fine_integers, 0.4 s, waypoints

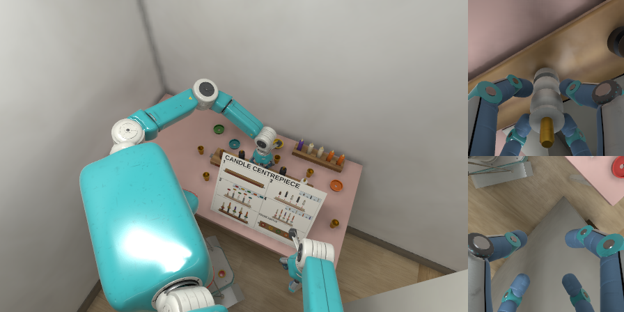R 337 -300 316, 0 1 -100, 55 -84 -1, 51, tips 0 -32 124, 33 0 123, 0 32 123, -32 0 123. L 506 170 93, 0 0 -100, 80 -60 0, 38, tips 0 26 124, 25 0 123, 0 -26 123, -25 0 123. Base. Camera 106 -351 1177, 24 48 -84, 89 -45 0
33667,-29957,31558,-30026,-8963,4,5126,0,-3220,12350,3255,0,12325,0,3246,12309,-3225,0,12289,50571,16972,9295,28055,14088,35,3833,0,2588,12352,2520,0,12296,0,-2586,12334,-2531,0,12343,0,0,0

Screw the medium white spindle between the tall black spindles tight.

33647,-29939,31562,-30030,-8964,-2,5114,0,-3218,12355,3249,0,12330,0,3218,12296,-3174,0,12275,50579,16990,9326,19840,24284,13,3834,0,2584,12356,2471,0,12292,0,-2597,12329,-2484,0,12344,1,0,4
